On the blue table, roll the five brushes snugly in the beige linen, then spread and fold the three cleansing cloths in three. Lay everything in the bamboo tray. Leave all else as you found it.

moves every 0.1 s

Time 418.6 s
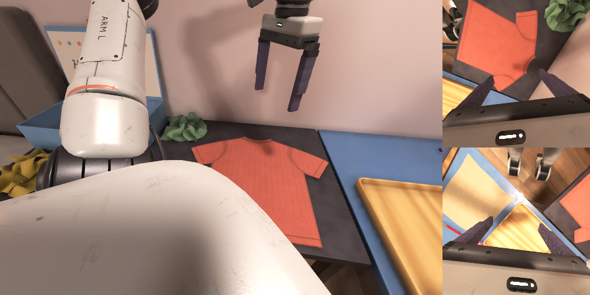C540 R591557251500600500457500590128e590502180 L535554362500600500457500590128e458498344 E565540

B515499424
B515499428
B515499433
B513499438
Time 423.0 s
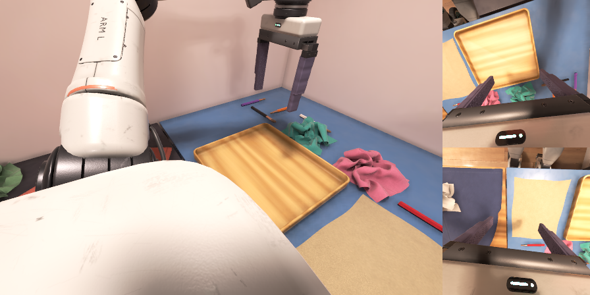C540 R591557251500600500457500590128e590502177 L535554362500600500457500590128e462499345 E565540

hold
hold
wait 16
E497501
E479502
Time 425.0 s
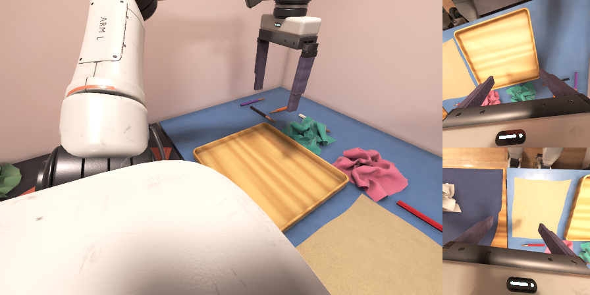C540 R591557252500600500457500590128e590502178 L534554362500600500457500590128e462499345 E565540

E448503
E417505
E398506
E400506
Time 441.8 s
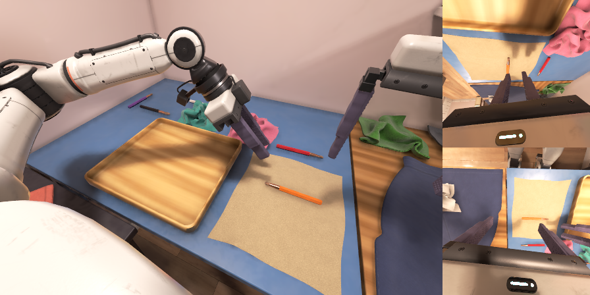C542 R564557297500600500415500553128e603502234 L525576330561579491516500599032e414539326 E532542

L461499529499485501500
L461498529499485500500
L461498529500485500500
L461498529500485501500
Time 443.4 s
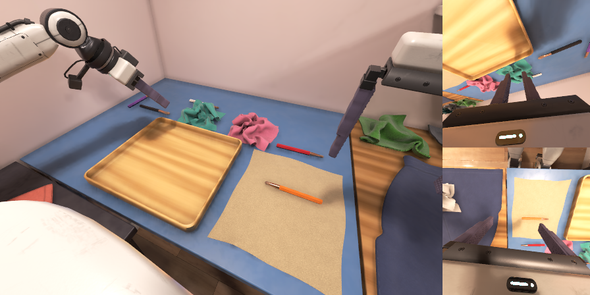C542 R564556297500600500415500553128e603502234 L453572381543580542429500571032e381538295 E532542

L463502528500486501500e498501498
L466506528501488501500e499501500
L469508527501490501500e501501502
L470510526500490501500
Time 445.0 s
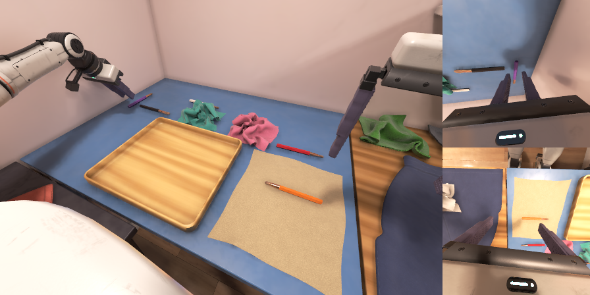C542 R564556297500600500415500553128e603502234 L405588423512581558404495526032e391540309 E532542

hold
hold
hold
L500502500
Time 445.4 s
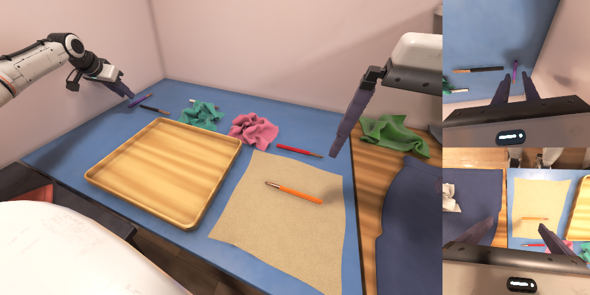C542 R564556297500600500415500553128e603502234 L405588423511581558403495526032e392541310 E532542

L500505501
L500509503e501498502
L500511503
L500512503
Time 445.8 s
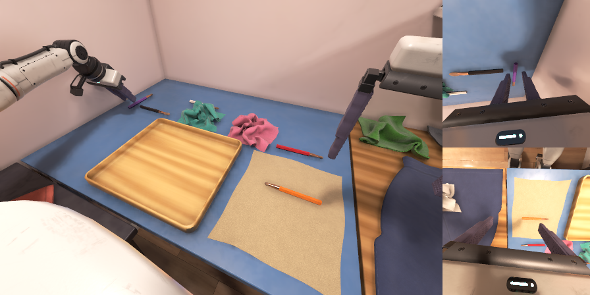C542 R564557297500600500415500553128e603502234 L405592424511581558403495526032e392541310 E532542

L500514503
L500513504
L500511503
L500509502
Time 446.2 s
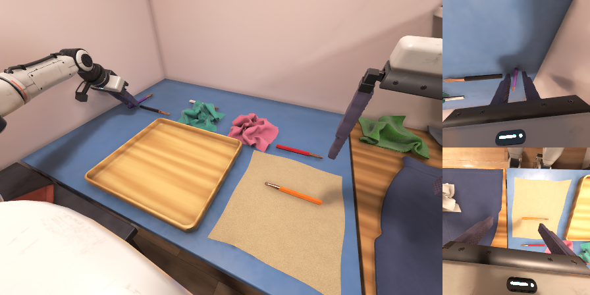C542 R564557297500600500415500553128e603502234 L405598426511581558403495526032e394542312 E532542

L500506502
L500503501
hold
hold
L500501500500500501496
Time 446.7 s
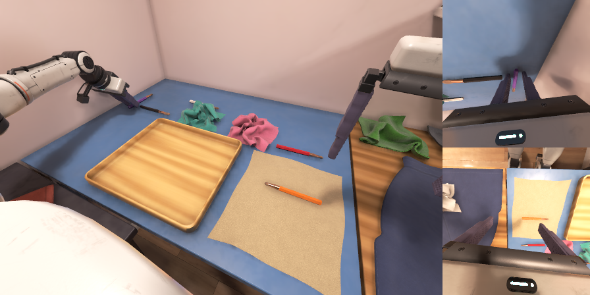C542 R564557297500600500415500553128e603502234 L405599426511581558404495526032e394543312 E532542

hold
hold
hold
L499501500500500500496
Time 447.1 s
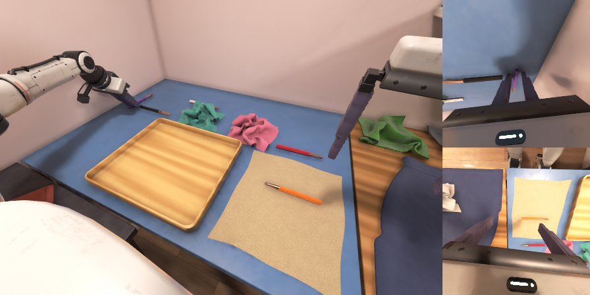C542 R564557297500600500415500553128e603502234 L406599426511581558404495526024e394543312 E532542

hold
L499501500500500500496
hold
L499501500500499500496
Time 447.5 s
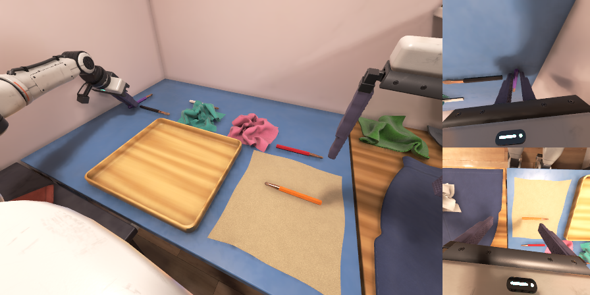C542 R564557297500600500415500553128e603502234 L405599426511581558404495526017e394543312 E532542

hold
L500501500500500500496
hold
L500501501500500500497
hold
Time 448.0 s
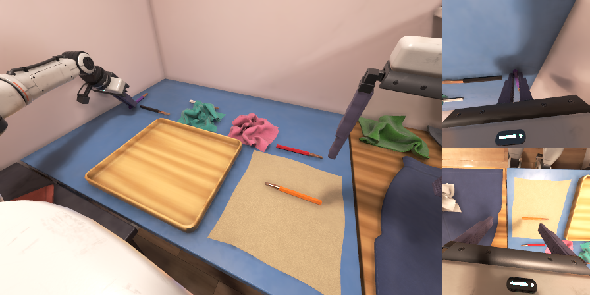C542 R564557297500600500415500553128e603502234 L405599426511580558403495525013e394543312 E532542

L500501500499500500497
hold
L501501500500500500497
hold
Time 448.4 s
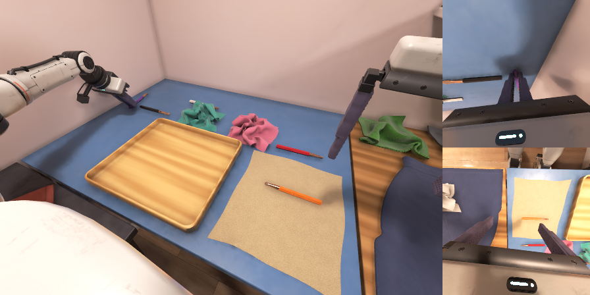C542 R564557297500600500415500553128e603502234 L405599426511581558403495525012e394543312 E532542

hold
L501497500
L501492498
L502485497
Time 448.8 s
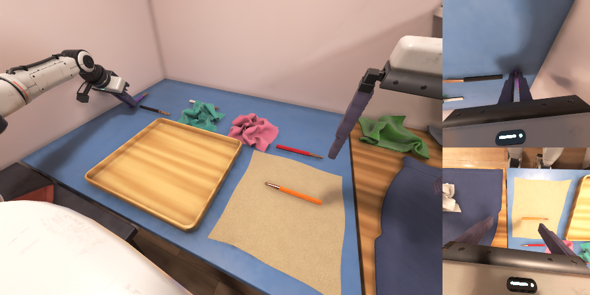C542 R564557297500600500415500553128e603502234 L406598426511581558403495525012e394542312 E532542

L503480496
L504477495500501500500
L506477493
L510478489500503500500
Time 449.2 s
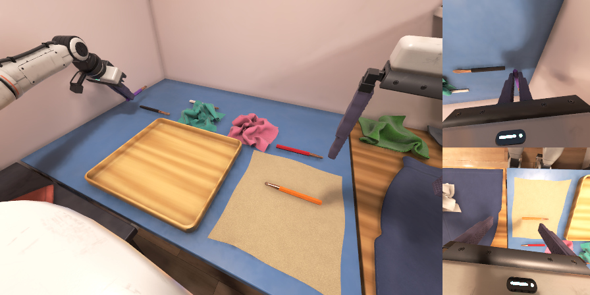C542 R564557297500600500415500553128e603502234 L407588423511581558404495526012e392541310 E532542

L516480485500505499500
L522482480499507499500
L527484476499509499500
L529484474499510498500
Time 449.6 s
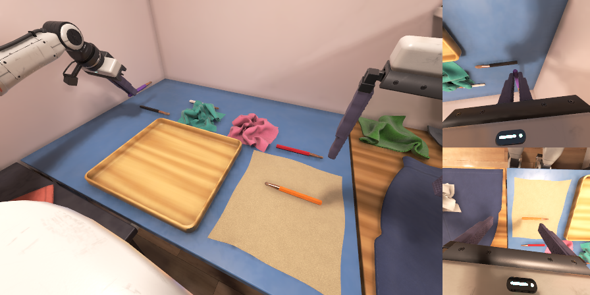C542 R564557297500600500415500553128e603502234 L417580415518581556407496536012e387539305 E532542

L530485473499511498500
L531485473499511498500
L530485474499511498500
L528486475499510499500
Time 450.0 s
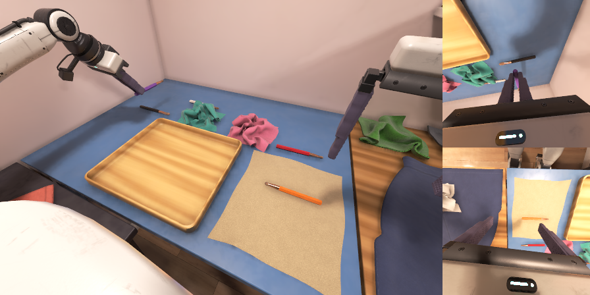C542 R564557297500600500415500553128e603502234 L430573403528581552413498550012e384538301 E532542

L526487477499509499500
L520491482499507499500
L513494488499505499500
L507497494499503499500
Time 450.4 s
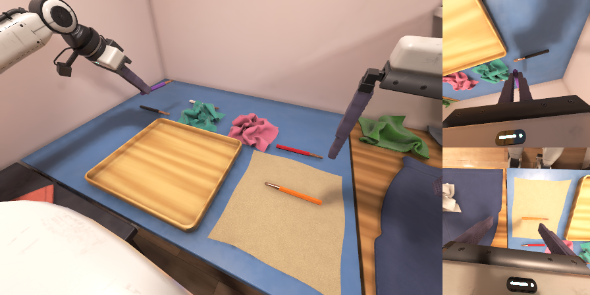C542 R564557297500600500415500553128e603502234 L439569395534581548419499559012e383538299 E532542

hold
hold
L500500500
L501500499500501500500
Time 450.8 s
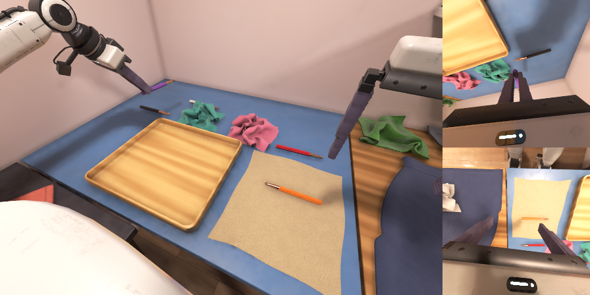C542 R564557297500600500415500553128e603502234 L439568394535581547420500560012e383538299 E532542

L506500496500503500500
L513501491500505500500
L522503484500509500500
L529504479500513500500
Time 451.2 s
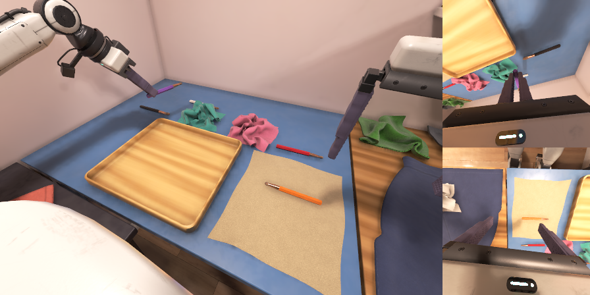C542 R564557297500600500415500553128e603502234 L447569389540581543427500568012e383538299 E532542

L534504476500515500500
L537503474500516500500
L538504473500517499500
L538504473500517499500
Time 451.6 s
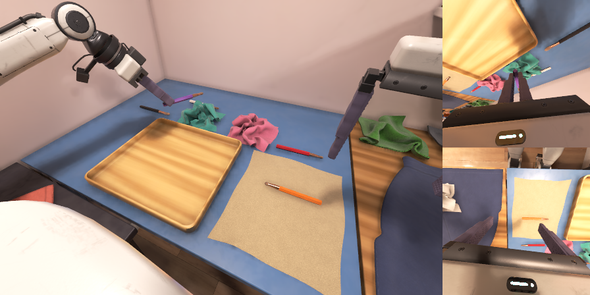C542 R564557297500600500415500553128e603502234 L463571378550581532446500584012e384538300 E532542

L538504473500517500500
L537504473500517500500
L537504472499517500500
L537504472499517500500
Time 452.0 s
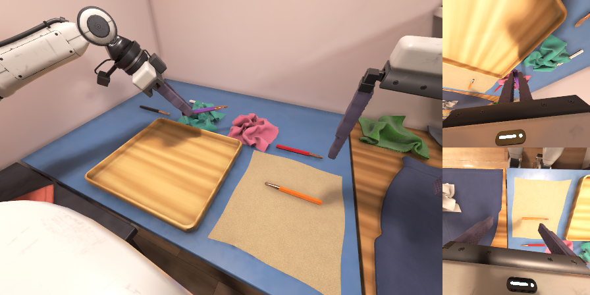C542 R564557297500600500415500553128e603502234 L480573365556581518470500595012e387539305 E532542

L537504472500517499500
L536504473500516499500
L536504473500516500500e516501517
L536505473500517500500e519500519
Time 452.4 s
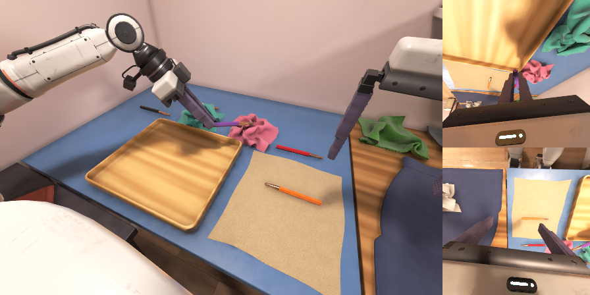C542 R564558297500600500415500553128e603502234 L496575353558581503495500600012e394541312 E532542

L535506473500516500500
L534508473499515500500
L533511474499514499500
L533515475500514499500
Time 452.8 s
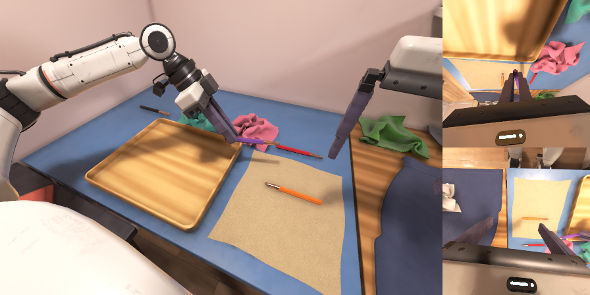C542 R564557297500600500415500553128e603502234 L511579341558581489518500598012e404542320 E532542

L532518476500513500500
L531519477500512500500
L529518478500511499500e523506511
L526518480500510500500
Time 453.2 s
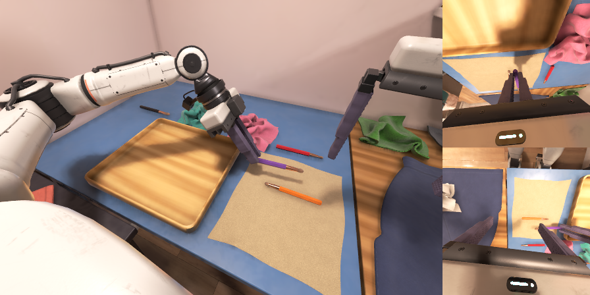C542 R564557297500600500415500553128e603502234 L525588331555581479536500593012e415546326 E532542

L519516485500507500500
L512516489500505500500
L505514494
L502513497
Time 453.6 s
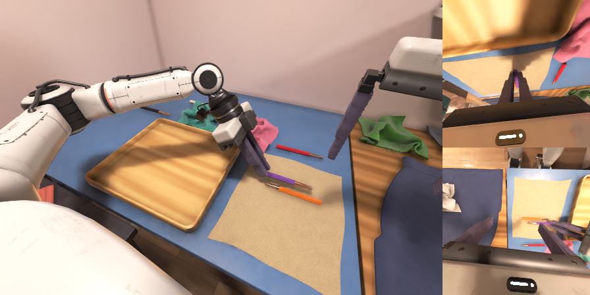C542 R564557297500600500415500553128e603502234 L530595327553581475542500591012e421549328 E532542

L500512499500500499500
L499511499
L499508499
L500505499
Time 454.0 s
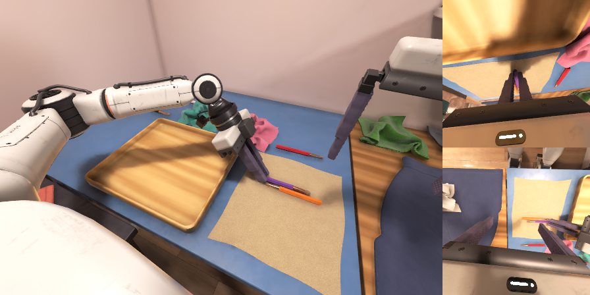C542 R564557297500600500415500553128e603502234 L530599327554581475542500591012e420551327 E532542

L500503500
hold
hold
L500500500500500500516
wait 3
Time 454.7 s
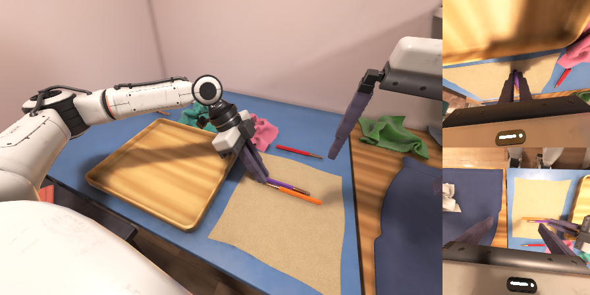C542 R564557297500600500415500553128e603502234 L530599327554581475542500591020e420551327 E532542

hold
hold
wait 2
L498495500
L497489501
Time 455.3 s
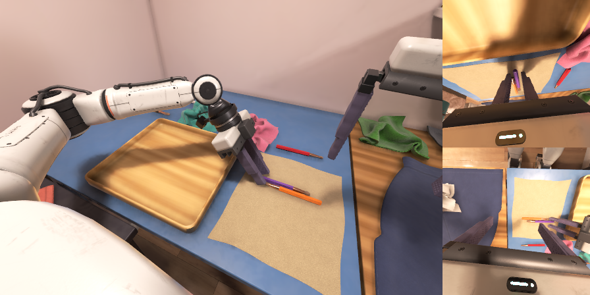C542 R564557297500600500415500553128e603502234 L529598327554581475542500591028e420551327 E532542

L496482502
L495476503
L494472504501500501500
L492472507501501502500e501484502
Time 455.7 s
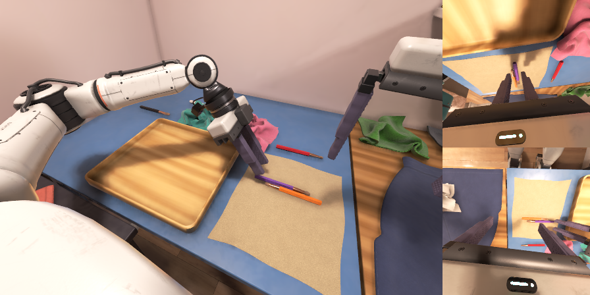C542 R564557297500600500415500553128e603502234 L527588328553581476542500591028e419547327 E532542

L488476512502501504500e502485502
L484482519504502506503e503487502
L481488527506503509500
L478492533507503511500
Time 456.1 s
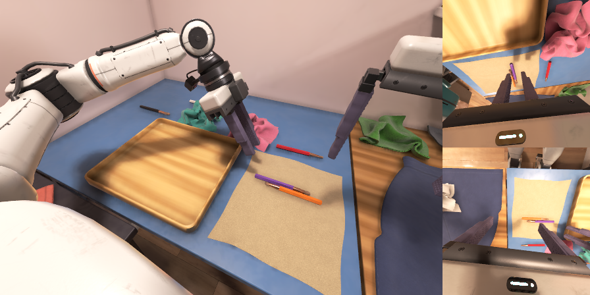C542 R564557297500600500415500553128e603502234 L520580336545587479544498590029e421541329 E532542

L476494536508503512500
L475495538509504513500
L474495538509504514500
L474495538509503514500
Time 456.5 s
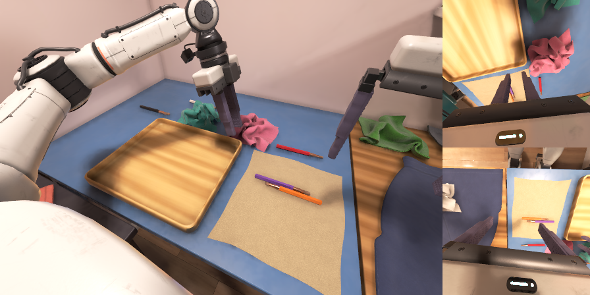C542 R564557297500600500415500553128e603502234 L509577353527596488550497587031e426536330 E532542

L474495539510503513500
L475494539510504513500e514484502
L475494539509504513500
L474493539509504513503
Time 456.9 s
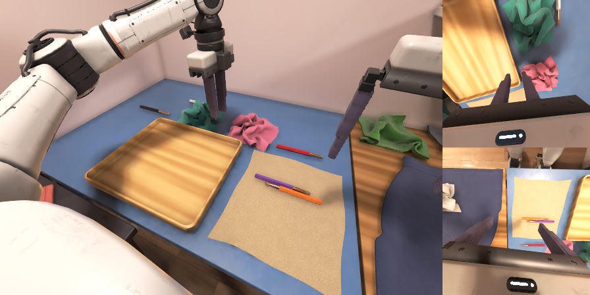C542 R564557297500600500415500553128e603502234 L497574370507600500555496583031e432530331 E532542

L474494539510504513500
L475495539510503513500
L478499539510503513500
L480503538511504512500
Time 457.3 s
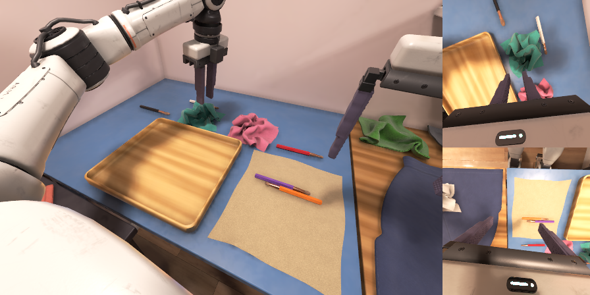C542 R564557297500600500415500553128e603502234 L486572386488598513560497580034e439526332 E532542

L482507538511504511500
L483511538511503510500
L485513537511503509500e506502501
L486513537511503509500
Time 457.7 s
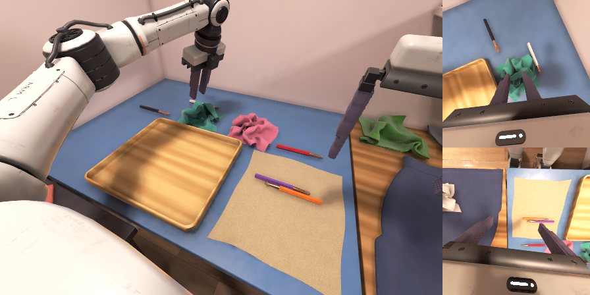C542 R564557297500600500415500553128e603502234 L479576402474592529565495576034e442527332 E532542

L486513538511503509500
L486514537511504509500
L486513537511504509500
L486513536511504509500
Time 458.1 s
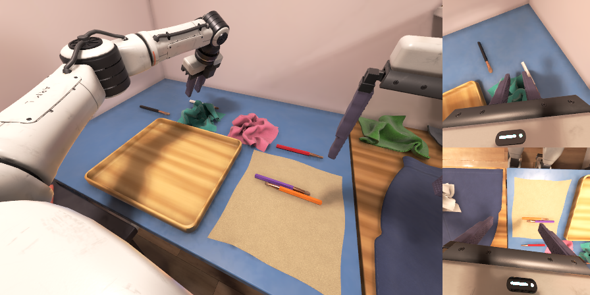C542 R564557297500600500415500553128e603502234 L472581419464583543569493572034e447531333 E532542

L488512534511503508500
L489511531510503507500
L492509525508503506500
L495507517505502504500
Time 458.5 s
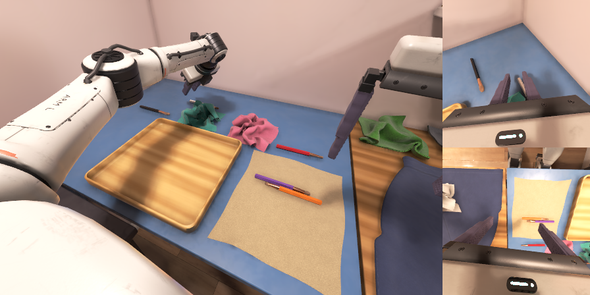C542 R564557297500600500415500553128e603502234 L466586432457571555573492568034e452536333 E532542

L498504509503501502500
hold
hold
hold
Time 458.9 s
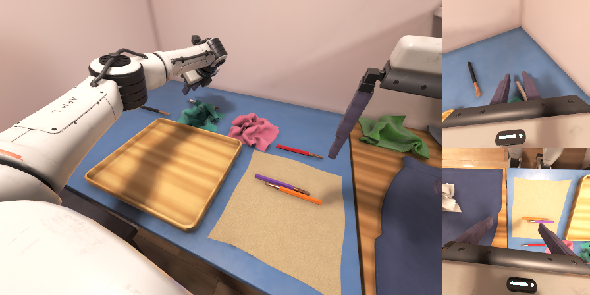C542 R564557297500600500415500553128e603502234 L466587434456569557573491567034e454537333 E532542

L501503500
L501506500
L501509501
L501512501500500500497
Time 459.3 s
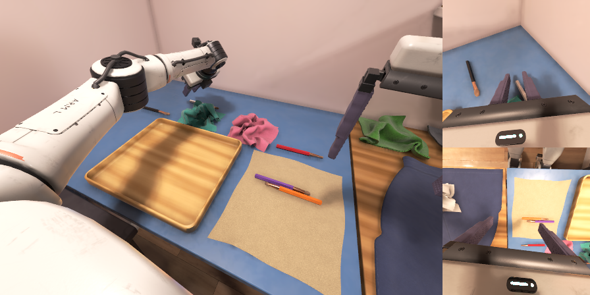C542 R564557297500600500415500553128e603502234 L466589434456569557574491567034e454538333 E532542

L502514500
L501515501
L501515501
L501513500
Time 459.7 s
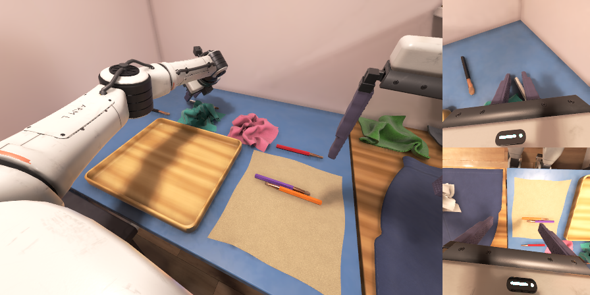C542 R564557297500600500415500553128e603502234 L467596434456569557573491567031e456542333 E532542

L501509500
L501507501
hold
hold
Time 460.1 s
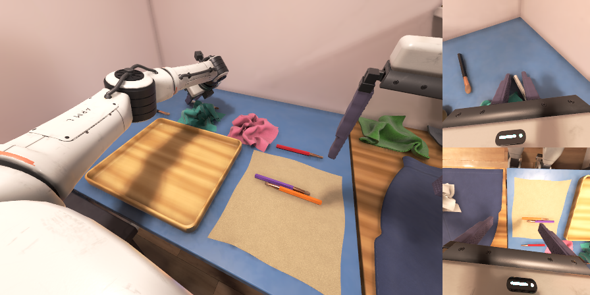C542 R564557297500600500415500553128e603502234 L467598435456569557573491567031e457543333 E532542

hold
L500501500500501500496
hold
hold
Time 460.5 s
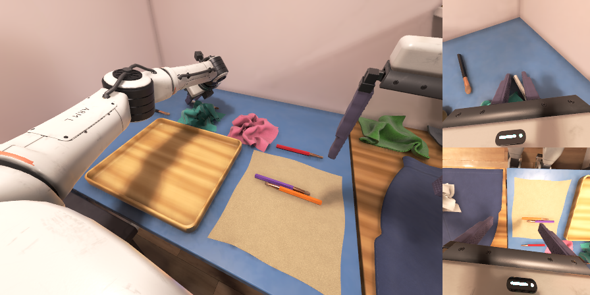C542 R564557297500600500415500553128e603502234 L467598435456569558574491567031e456543333 E532542

hold
L500501500500500500496
hold
L500501500500499500496
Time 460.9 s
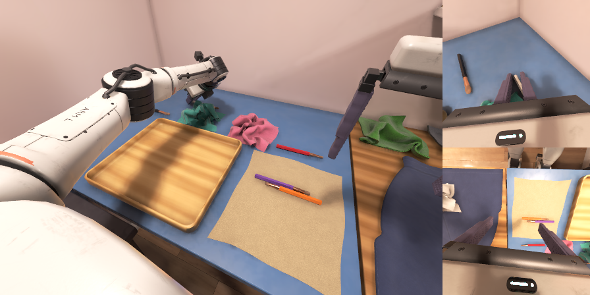C542 R564557297500600500415500553128e603502234 L467598434456569558574491567023e456543333 E532542

hold
L500501501500500499496
hold
L500501500500500500496
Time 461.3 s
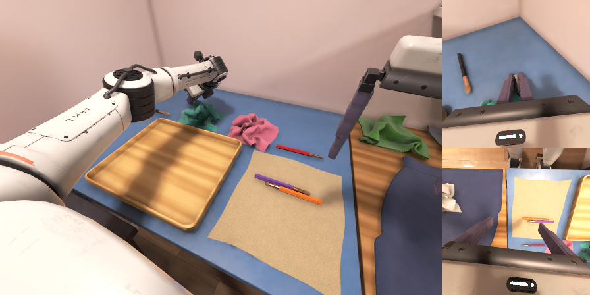C542 R564557297500600500415500553128e603502234 L467598435456569557574491567016e457543333 E532542

hold
L500501500500500500497
hold
L500501500499500500497
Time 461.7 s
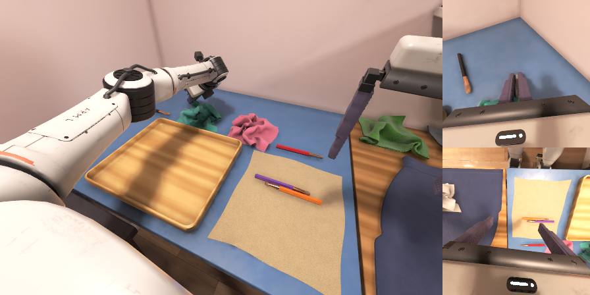C542 R564557297500600500415500553128e603502234 L467598435456569558574491567012e457543333 E532542

hold
hold
L498498501
L497496502
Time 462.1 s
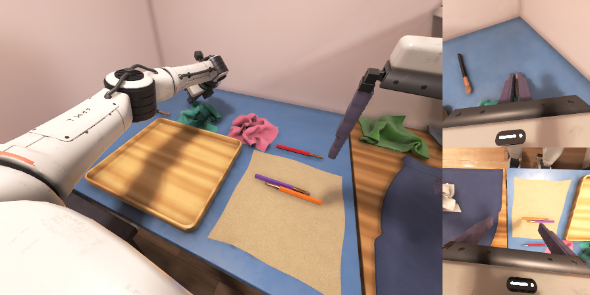C542 R564557297500600500415500553128e603502234 L467598435456569557574492567012e457543333 E532542

L494492504
L493488504
L493485504
L494484503
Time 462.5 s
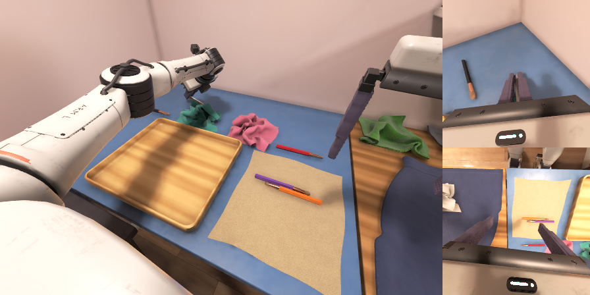C542 R564557297500600500415500553128e603502234 L464593436456569557574492567012e457541333 E532542

L495481501
L496478500e490485501
Re500500500 L497477498e491485500
L497477495500499500500e491486499
